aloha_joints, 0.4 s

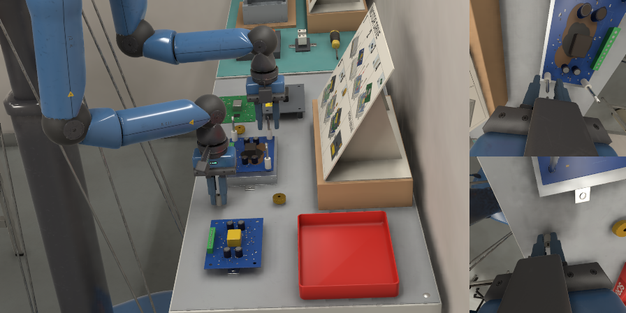R joints -34 -15 98 0 -83 -58, 290 -71 21, 0 0 -100, 100 4 0, 14. L joints -5 -7 101 0 -94 -82, 394 187 78, 0 0 -100, -100 -4 0, 31. Torso joints 816. Base. Camera 568 -1592 987, -13 86 -49, 99 10 -9
[-0.093, -0.114, 1.758, -0.003, -1.646, -1.436, 0.33, -0.600, -0.253, 1.702, 0.002, -1.451, -1.011, 0.15, 0.816, 0.000, 0.000, 0.000]

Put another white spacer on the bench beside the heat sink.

[-0.091, -0.111, 1.684, -0.001, -1.571, -1.438, 0.33, -0.602, -0.253, 1.703, 0.002, -1.452, -1.009, 0.00, 0.816, 0.000, 0.000, 0.000]
